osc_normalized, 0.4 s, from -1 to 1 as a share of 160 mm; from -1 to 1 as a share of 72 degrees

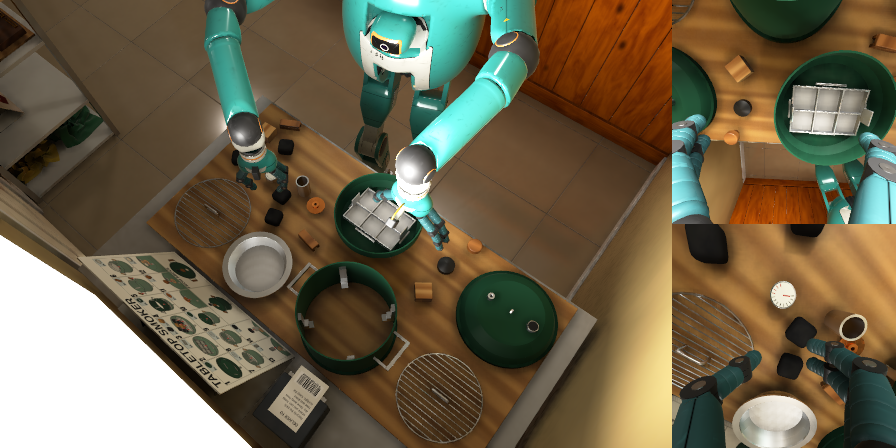R 592 -189 955, 0 1 -100, -38 92 1, 49, tips 0 -34 146, 12 33 146, -12 33 146. L 616 183 1043, -1 1 -100, -33 -94 -1, 126, tips 0 88 137, 12 -87 138, -12 -87 139. Base. Camera 1113 266 2087, -38 -20 -90, -35 94 -6

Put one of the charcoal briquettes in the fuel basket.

[0.000, 0.000, 0.000, 0.000, 0.000, 0.000, 0.21, 0.000, 0.000, 0.000, 0.000, 0.000, 0.000, 0.000, 0.000, 0.000, 0.000, 0.000, 0.000, 0.000, 0.000, 0.000, -1.00, 0.000, 0.000, 0.000, 0.000, 0.000, 0.000, 0.000, 0.000, 0.000, 0.066, 0.151, -0.027]
